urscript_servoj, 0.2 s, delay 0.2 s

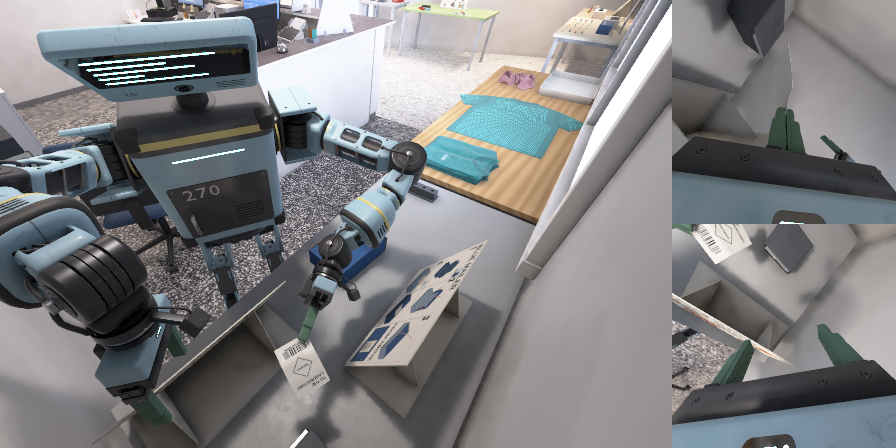R joints 128 14 -109 60 110 -85 -37, 604 -117 390, 17 -1 -99, 97 -17 17, 90. L joints 95 49 -110 115 -23 -27 36, 532 95 227, 72 -64 -26, 41 9 91, 0. Torso joints 498. Base. Camera 840 53 860, -67 26 -70, 37 93 -1
servoj([2.2279, 0.2375, -1.9072, 1.0443, 1.9281, -1.4806, -0.6537]) # right
rq_move(47) # right
servoj([1.6535, 0.8605, -1.9158, 2.0097, -0.4088, -0.4732, 0.6298]) # left
rq_move(255) # left
set_torso([0.498])
set_base([0.000, 0.000, 0.0000])

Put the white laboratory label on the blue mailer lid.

servoj([2.2261, 0.2370, -1.9078, 1.0414, 1.9279, -1.4804, -0.6559]) # right
servoj([1.6924, 1.0277, -2.0063, 2.3732, -0.3099, -0.8687, 0.5374]) # left
rq_move(254) # left
set_base([0.000, 0.000, 0.0001])
